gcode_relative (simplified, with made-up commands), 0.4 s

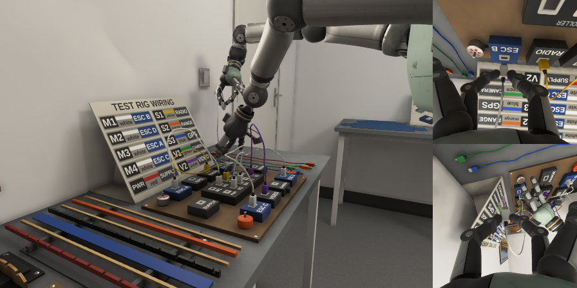R 701 -318 246, 8 53 -84, -96 27 8, 11, tips 0 -13 145, 23 103 129, 0 15 146, -23 102 130. L 652 -136 82, 52 -12 -85, 20 98 -2, 11, tips 0 13 145, 23 -103 129, 0 -16 146, -23 -101 130. Base. Camera 346 752 317, 33 -92 -21, -94 -34 0

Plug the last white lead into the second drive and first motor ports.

T1 G91 G1 X0.0 Y0.0 Z0.0 A0.0 B0.0 C0.0 S0.0
T2 G91 G1 X0.8 Y-0.4 Z-3.9 A0.0 B0.0 C0.5 S0.0
